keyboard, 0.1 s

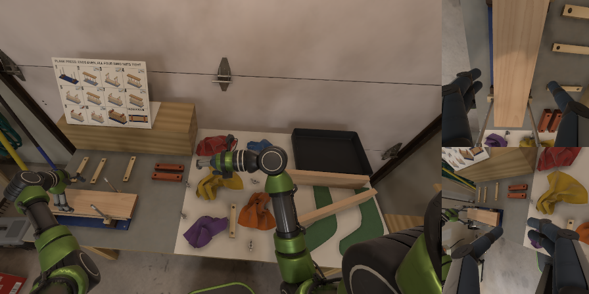R -40 606 379, -52 79 33, 85 50 16, 40, tips 0 -29 146, 12 28 147, -12 28 146. L -589 814 383, 0 100 4, 7 -4 100, 112, tips 0 65 146, 12 -64 146, -12 -64 146. Base. Camera 977, 0 79 61, 100 0 0

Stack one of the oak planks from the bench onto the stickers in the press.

L> f11
